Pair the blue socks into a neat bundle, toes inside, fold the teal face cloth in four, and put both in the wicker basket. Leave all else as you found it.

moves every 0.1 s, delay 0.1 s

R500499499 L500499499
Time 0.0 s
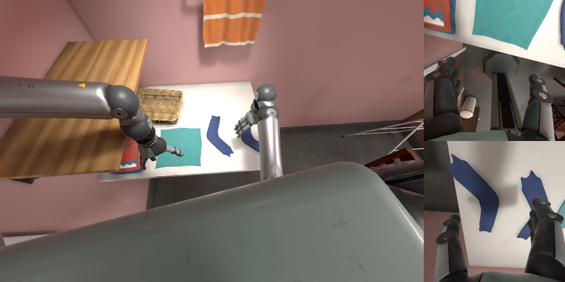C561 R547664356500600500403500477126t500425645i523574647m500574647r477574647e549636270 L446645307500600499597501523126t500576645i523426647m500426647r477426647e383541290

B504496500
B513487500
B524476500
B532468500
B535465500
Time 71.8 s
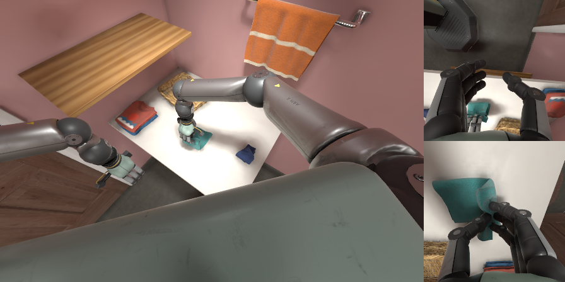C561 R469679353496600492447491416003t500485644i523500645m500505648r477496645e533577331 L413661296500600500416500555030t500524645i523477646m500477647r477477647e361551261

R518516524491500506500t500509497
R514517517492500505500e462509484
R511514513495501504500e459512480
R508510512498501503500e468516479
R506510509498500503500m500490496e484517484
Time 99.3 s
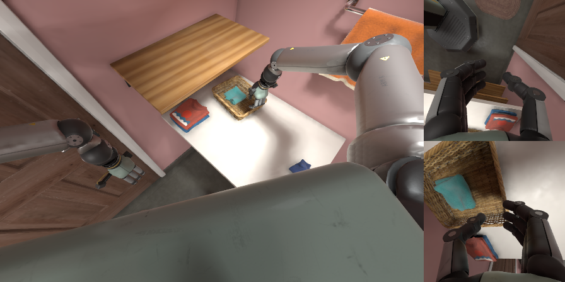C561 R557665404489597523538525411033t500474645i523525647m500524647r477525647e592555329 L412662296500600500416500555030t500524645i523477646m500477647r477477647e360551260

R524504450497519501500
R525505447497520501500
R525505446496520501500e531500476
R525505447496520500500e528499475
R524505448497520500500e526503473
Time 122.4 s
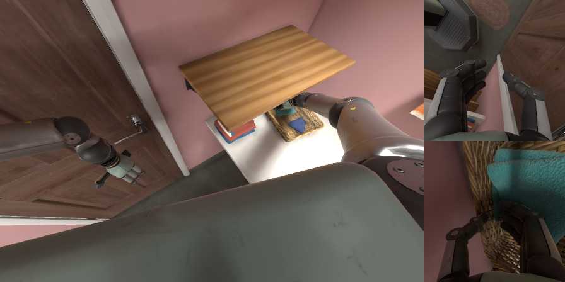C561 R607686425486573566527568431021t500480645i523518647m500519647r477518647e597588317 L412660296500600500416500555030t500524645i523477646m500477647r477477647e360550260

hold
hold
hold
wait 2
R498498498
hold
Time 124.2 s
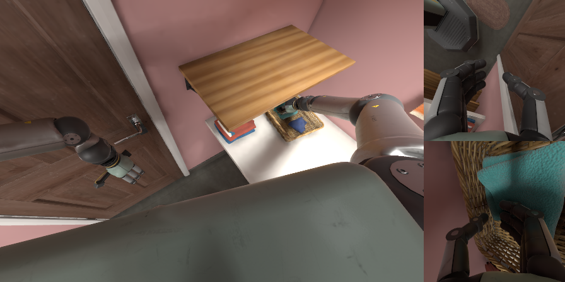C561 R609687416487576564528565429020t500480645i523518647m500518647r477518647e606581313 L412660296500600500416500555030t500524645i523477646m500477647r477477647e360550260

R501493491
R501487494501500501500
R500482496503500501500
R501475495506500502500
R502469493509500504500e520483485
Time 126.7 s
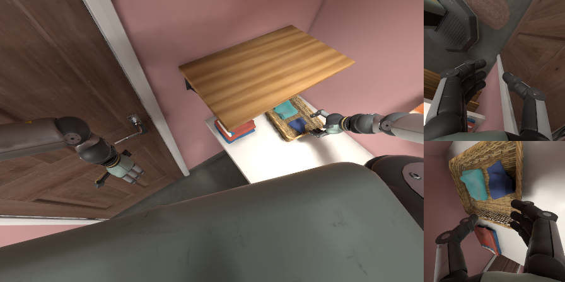C561 R630660359482581555525558423059t500461645i523538647m500538647r477538647e639551263 L412660296500600500416500555030t500524645i523477646m500477647r477477647e360550261

R516492446485500495500e501487473
R515493451486499496500e500489479
R511495463489499497500
R507497476493500498500
R503499488496500499500
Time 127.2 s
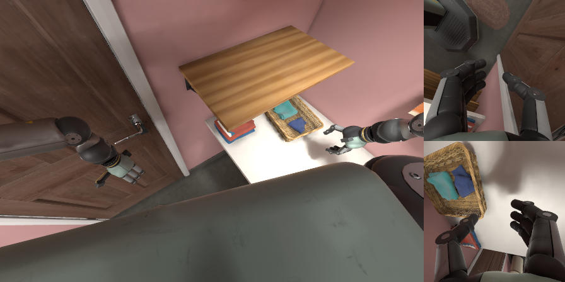C561 R637657334488593535529536412060t500461645i523538647m500538647r477538647e640545249 L412660297500600500416500555030t500524645i523477646m500477647r477477647e360551261

R501499496
hold
hold
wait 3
R500499500
hold
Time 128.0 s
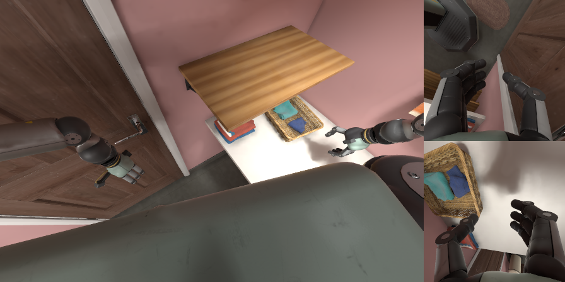C561 R638657332489594532529534411060t500461645i523538647m500538647r477538647e640544248 L412660296500600500416500555030t500524645i523477646m500477647r477477647e360551261

R499499499
hold
hold
hold
hold
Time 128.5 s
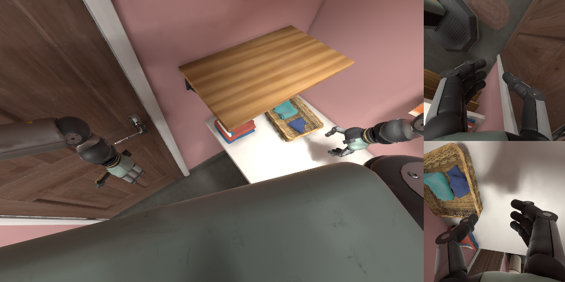C561 R638658333489594532529534411060t500461645i523538647m500538647r477538647e640544248 L412660296500600500416500555030t500524645i523477646m500477647r477477647e360551261

hold
hold
hold
hold
hold
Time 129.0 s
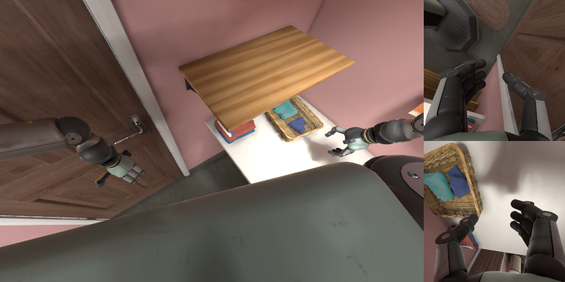C561 R638658333489594532529534411060t500461645i523538647m500538647r477538647e640544248 L412660296500600500416500555030t500524645i523477646m500477647r477477647e360551261

done
